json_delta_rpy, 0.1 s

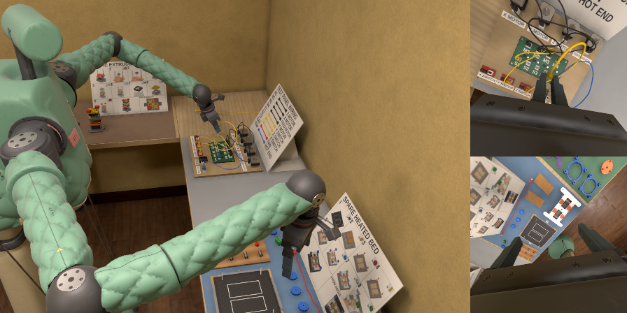R 728 -595 435, 0 0 -100, -65 -76 0, 110. L 699 480 172, 34 8 -94, 23 -97 0, 11. Base. Camera 424 -1307 1246, 17 81 -56, 98 -19 2

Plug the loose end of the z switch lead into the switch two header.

{"right": {"position": {"x": -0.4, "y": 0.5, "z": 0.5}}, "left": {"position": {"x": -4.5, "y": 17.7, "z": -17.9}, "rotation": {"roll": 0.4, "pitch": -3.8, "yaw": -3.6}, "grip": 0.00}, "base": {"forward": 0.2, "left": 0.0, "turn_left": 0.0}}
